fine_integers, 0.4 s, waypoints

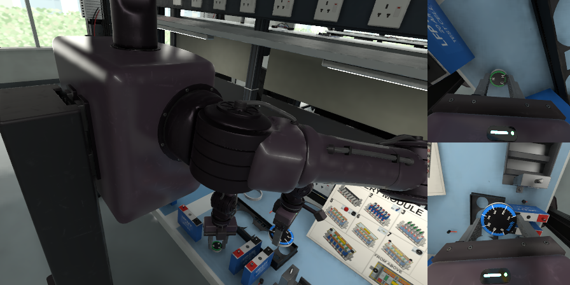R 438 -178 142, 0 0 -100, -98 -20 0, 79. L 312 -18 18, -1 0 -100, 82 -57 -1, 39. Base. Camera -137 -415 764, 61 63 -48, 75 -65 9
43758,-17847,14241,-24348,19836,5,7886,31231,-1787,1830,-27802,-14535,55,3907,0,0,0

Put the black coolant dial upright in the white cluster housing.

43761,-17835,14269,-24350,19836,-1,6917,32062,1009,5293,-29990,-9258,28,2893,2,-5,0
